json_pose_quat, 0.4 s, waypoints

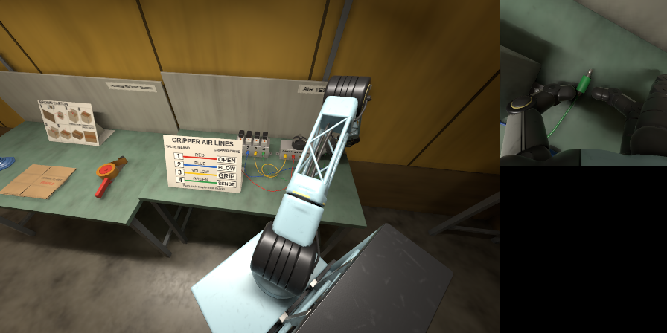R 378 -785 832, 37 -21 -90, -40 -92 5, 26, tips 0 -26 157, 30 124 158, 0 23 160, -30 123 158. Base. Camera 1 154 1709, 52 -41 -75, -62 -78 0
{"arm": {"position": [0.378, -0.785, 0.832], "rotation": [0.067, 0.957, -0.193, 0.208], "gripper": 0.026, "thumb": [0.000, -0.026, 0.157], "index": [0.030, 0.124, 0.158], "middle": [0.000, 0.023, 0.160], "ring": [-0.030, 0.123, 0.158]}, "base": [0.000, 0.000, 0.000]}

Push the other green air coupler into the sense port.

{"arm": {"position": [0.382, -0.787, 0.831], "rotation": [0.062, 0.960, -0.172, 0.209], "thumb": [0.000, -0.025, 0.158], "index": [0.030, 0.126, 0.156], "ring": [-0.030, 0.124, 0.156]}}
